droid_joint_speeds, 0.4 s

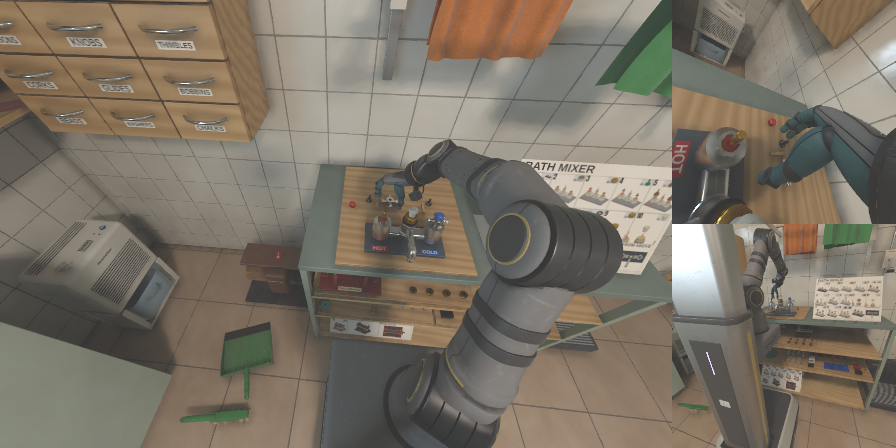R joints 26 23 27 95 27 45 -70, 536 60 897, 0 0 -100, 63 77 0, 61, tips 12 3 105, 18 76 105, 3 76 106. Torso joints 438. Base. Camera 16 166 1405, 63 6 -77, 9 -100 0

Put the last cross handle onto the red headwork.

[-0.01, 0.02, 0.00, -0.03, -0.01, 0.01, 0.01, 0.24, 0.000, 0.000, 0.000, 0.000, 0.000, 0.000, 0.000, 0.000, 0.000, 0.000, 0.000, 0.000, 0.000]
